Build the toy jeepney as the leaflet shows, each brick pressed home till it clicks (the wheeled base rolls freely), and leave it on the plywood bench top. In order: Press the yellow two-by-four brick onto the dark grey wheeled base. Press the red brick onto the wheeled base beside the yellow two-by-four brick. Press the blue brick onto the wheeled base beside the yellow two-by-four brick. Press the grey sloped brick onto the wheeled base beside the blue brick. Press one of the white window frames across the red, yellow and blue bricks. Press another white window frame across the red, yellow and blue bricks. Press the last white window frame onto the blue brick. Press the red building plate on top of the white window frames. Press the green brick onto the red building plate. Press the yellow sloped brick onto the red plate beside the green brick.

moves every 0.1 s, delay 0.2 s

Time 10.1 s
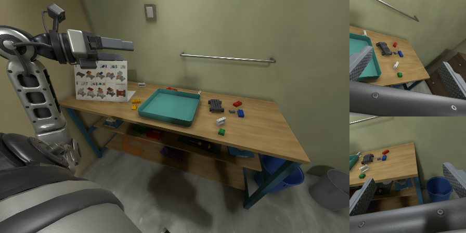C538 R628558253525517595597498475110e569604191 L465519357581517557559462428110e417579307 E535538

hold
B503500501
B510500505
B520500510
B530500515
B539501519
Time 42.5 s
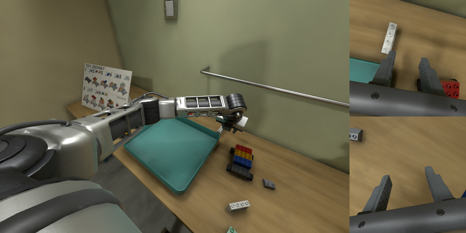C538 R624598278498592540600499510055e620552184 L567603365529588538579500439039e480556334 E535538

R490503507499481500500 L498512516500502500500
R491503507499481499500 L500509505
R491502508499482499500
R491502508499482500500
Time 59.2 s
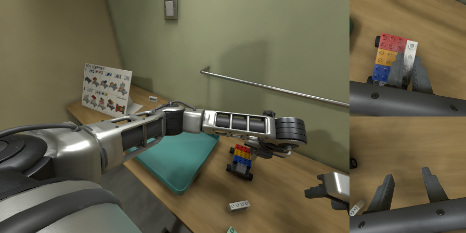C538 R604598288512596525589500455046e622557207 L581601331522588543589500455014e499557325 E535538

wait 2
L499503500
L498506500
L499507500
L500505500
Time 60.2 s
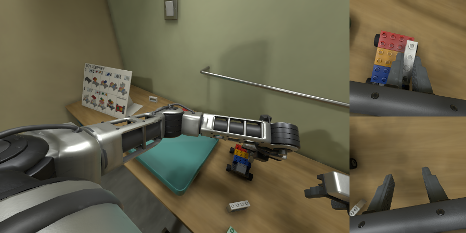C538 R604598288512596525589500455046e622557207 L580604331522588543589500455014e498559324 E535538

L499506501
L499510500
L499515500499500501500
L499519500498500502500
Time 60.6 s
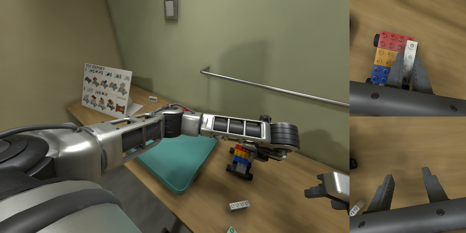C538 R604598288512596525589500455046e622557208 L580604331522587543589500455014e498559325 E535538

L499524500497500502500
L498528499
L497529499
L497529500496500503500
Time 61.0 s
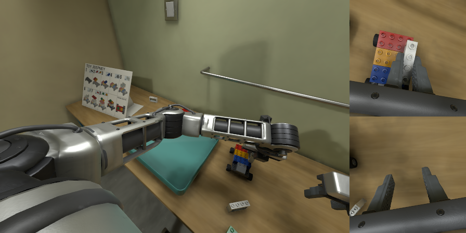C538 R604598288513596525589500455046e622557208 L581605331522587543589500455014e499559325 E535538

hold
hold
hold
L496518500498500502500
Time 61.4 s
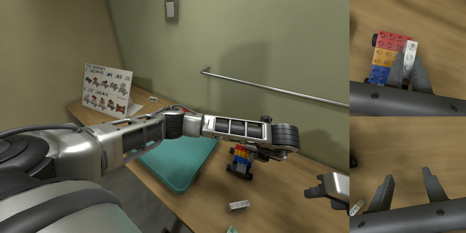C538 R604598288513596525589500455046e622557208 L582605331523587543589500455014e499560324 E535538

L496509501499499501500
L497503503
L498499503500500501500
L498495502
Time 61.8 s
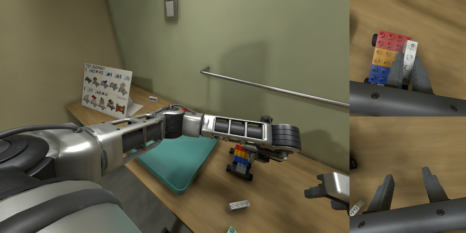C538 R604598288512596525589500455046e622557208 L581604330523587543589500455014e499559324 E535538

L500492500
L500494500
hold
hold
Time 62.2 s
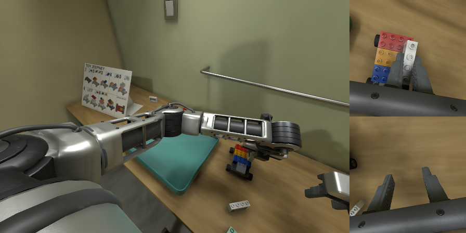C538 R604597288512596525589500455046e622557207 L580603331522587543589500455014e498558325 E535538

hold
L499503500500499500500
L499505501
L499506501
L500505500
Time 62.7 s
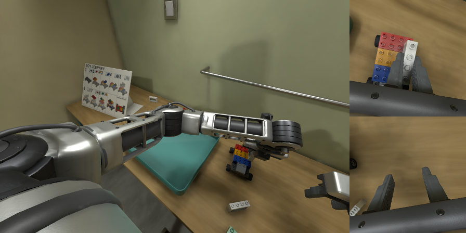C538 R604598288512596525589500455046e622557207 L580602331522587543589500455014e498558325 E535538

hold
L501502499
L500502500
L498502501
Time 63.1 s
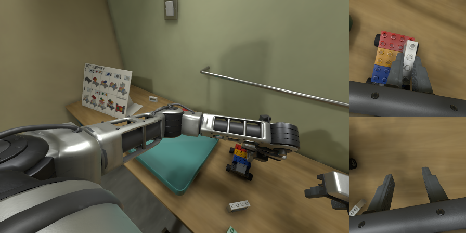C538 R604598288512596525589500455046e622557207 L580604331521587544590500455014e498559324 E535538

L499506501499500500500
L500510500
L499514499498500501500
L499519499498500502500
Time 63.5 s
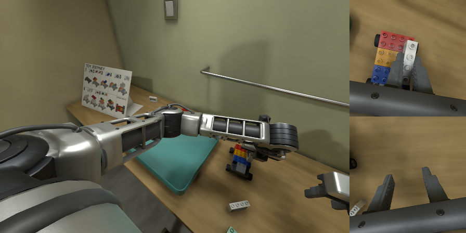C538 R604598288512596525589500455046e622557208 L580604331522587544589500455014e498559325 E535538

L499524499497500503500
L499528498
L499529498496500503500
hold
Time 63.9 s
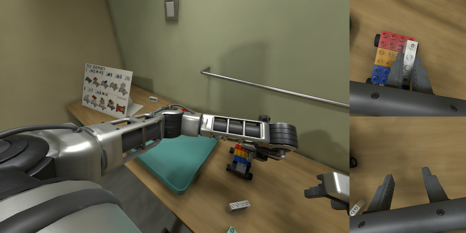C538 R604597288513596525589500455046e622557208 L581605332522587544590499455014e499560325 E535538

L499529497
hold
hold
L499527497
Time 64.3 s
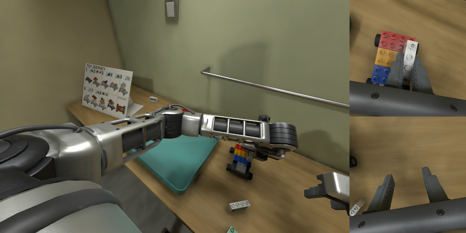C538 R604598288513596525589500455046e622557208 L581605332522587544590499456014e499560325 E535538

L499519497498500502500
L499509498499501501500
L500504499
L501499500500500500500
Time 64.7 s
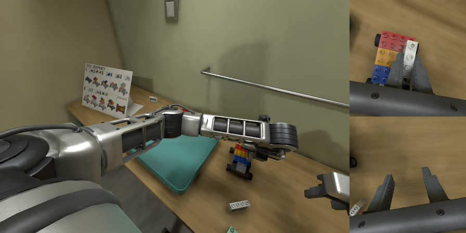C538 R604597288513596525589500455046e622557208 L580604332522587544590500456014e499559325 E535538

L501496500
L500493500500500500500
L500495500
hold
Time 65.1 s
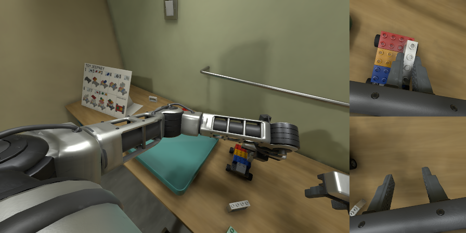C538 R604597288512596525589500455046e622557207 L580604331522587544590500455014e498559325 E535538

L500500500
hold
hold
hold
L500503500
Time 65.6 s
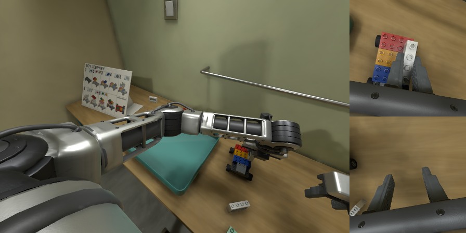C538 R604598288512596525589500455046e622557207 L580602331522587544589500455014e498558325 E535538

L500505500
L500506499
L500505499
hold
L501502500
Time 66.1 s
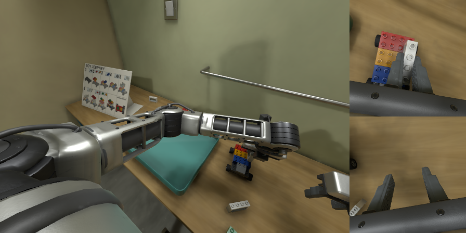C538 R604598288512596525589500455046e622557207 L580604331522587544589500455014e498559325 E535538

L500502500
L498503500
L499506500
L500510501499500501500
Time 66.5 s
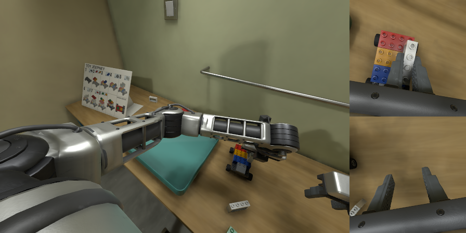C538 R604598288512596525589500455046e622557207 L580604331522587544589500455014e498559324 E535538

L500515500498500502500
L499519499
L498524498497500502500
L498529498496500503500
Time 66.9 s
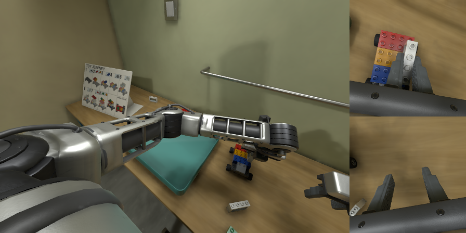C538 R604598288513596525589500455046e622557208 L580605331522587544589499455014e498559325 E535538

hold
hold
L498530498
hold
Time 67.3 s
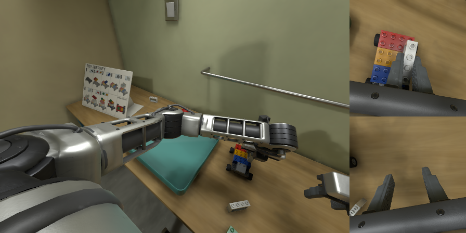C538 R604597288513596525589500455046e622557208 L581605332523587543590499455014e499560325 E535538

hold
L499519498498500502500
L499510498500500501500
L500504500
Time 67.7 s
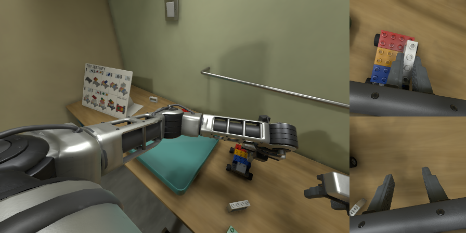C538 R604597288513596525589500455046e623557208 L581605332522587543590499456014e499560325 E535538

L500500500
L500496500
L500493500
hold
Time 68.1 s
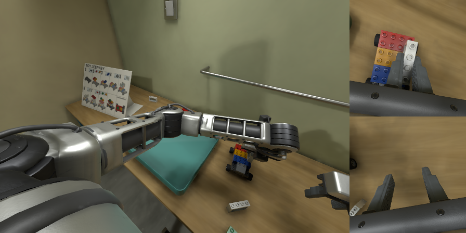C538 R604597288512596525589500455046e622557207 L580604331522587544590500456014e498559325 E535538

hold
L500500501
hold
hold
L500503500
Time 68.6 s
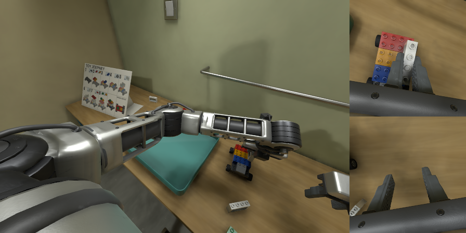C538 R604597288512596525589500455046e622557207 L580602331522587543590500456014e498558325 E535538

L500505500
L500506500
L500505499
L501503499
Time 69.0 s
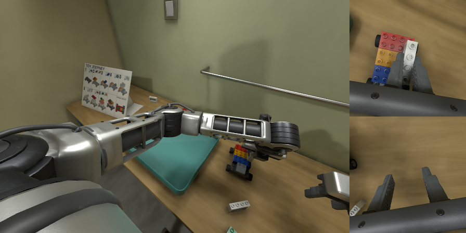C538 R604598288512596525589500455046e622557207 L580604331522587543590500456014e498559325 E535538

L501502499
L500502500
L498503501
L498507500
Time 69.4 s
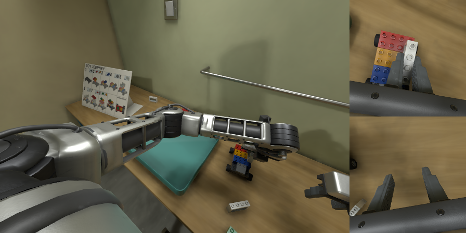C538 R604598288512596525589500455046e622557207 L580604331522587544590500456014e498559324 E535538

L499512500499500501500
L499517500498500502500
L499523500497500503500
L498529499
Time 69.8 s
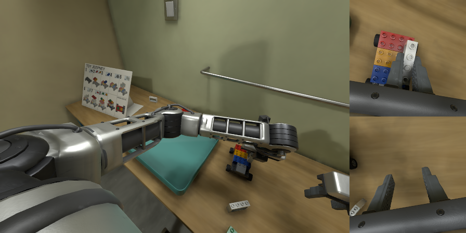C538 R604597288512596525589500455046e622557208 L580605331523587543589499455014e498559325 E535538

L498534498496500503500
L498535498
L502503502500500500500
hold
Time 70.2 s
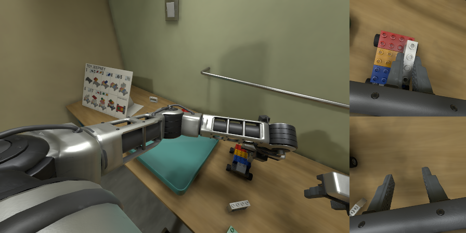C538 R605597288513596525589500455046e623557208 L581605332523587543590499455014e499560325 E535538

R501500501
hold
L500503500
hold
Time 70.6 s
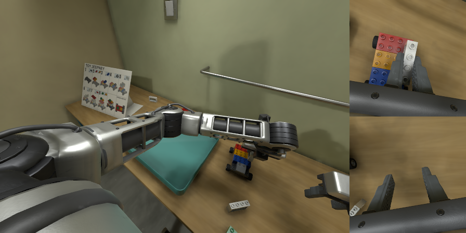C538 R604597288512596525589500455046e622557208 L581604332523587543590499455014e498559325 E535538

L500502500
L500501500
L500500500499500501500
L499498499499500502500
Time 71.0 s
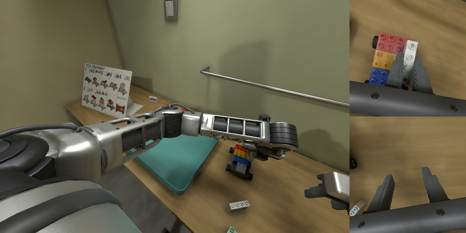C538 R604598288512596525589500455046e622557207 L581604332523587543590499455014e498559325 E535538

L498498498
L497499497
hold
L499502499
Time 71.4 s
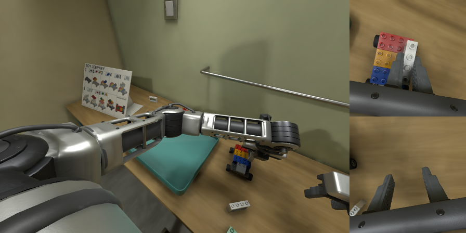C538 R604598288512596525589500455046e622557207 L580604331521588543590500456014e498559324 E535538

L500504500
L500505500
L500505500
hold
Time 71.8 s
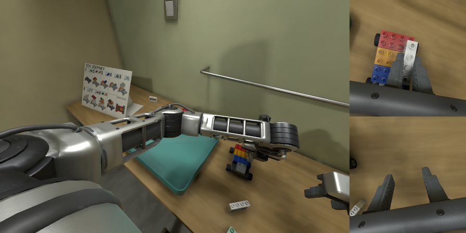C538 R604598288512596525589500455046e622557207 L580604331522588543590500456014e498559325 E535538

hold
hold
L500504499
L501503499
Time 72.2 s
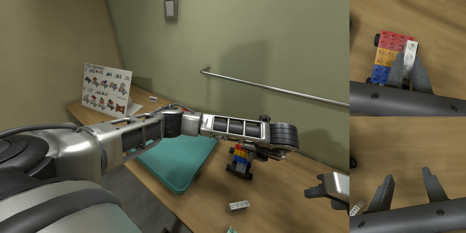C538 R604598288512596525589500455046e622557208 L580605331522587543590500456014e498559325 E535538

hold
L501504499
hold
hold
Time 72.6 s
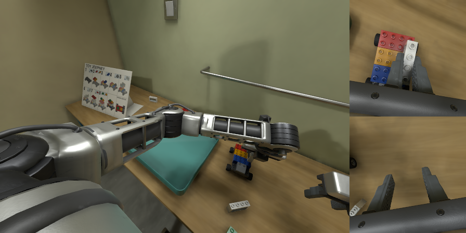C538 R604598288512596525589500455046e622557207 L580604331521587544590500456014e498559324 E535538

hold
L500506500499500501500
L500510499
L500514499498500501500
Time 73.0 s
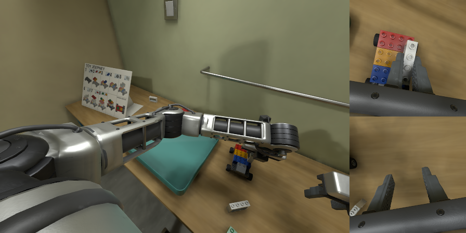C538 R604598288512596525589500455046e622557207 L580605331521588543590500456014e498559324 E535538

L500517499
L499521498496501502500
L499525497
L499526497
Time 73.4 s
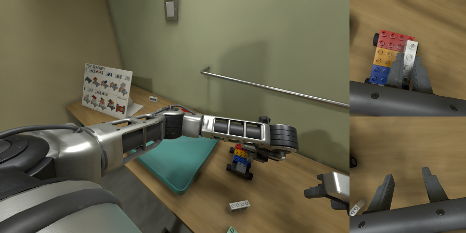C538 R604598288513596525589500455046e622557208 L581606332522587544590500456014e499560324 E535538

hold
hold
L499519498497500503500
L499512498499500502500
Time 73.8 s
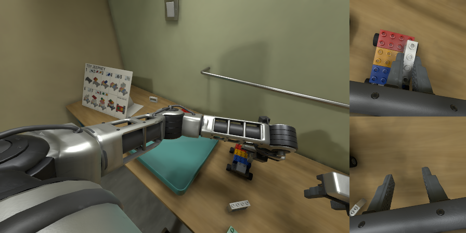C538 R604598288513596525589500455046e622557208 L581606332522587544590499456014e499560325 E535538

L500507499
L500503500
L500501499
L500500499
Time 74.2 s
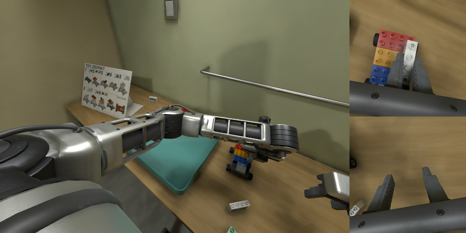C538 R604598288512596525589500455046e622557208 L580605331522587544590500456014e498559324 E535538

L500501500
L500502500500501500516
L500502500
hold
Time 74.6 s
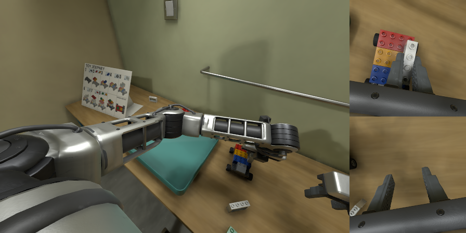C538 R604598288512596525589500455046e622557207 L580605331521588543590500456014e498559324 E535538

hold
L500498500
L500492500
L500483500
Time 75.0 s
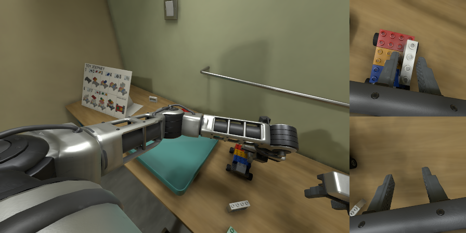C538 R604598288512596525589500455046e622557207 L580606331521588543589500455030e498559324 E535538

L498474498
L496471494500501500510
L493481489499506500500
L491493484499512501500
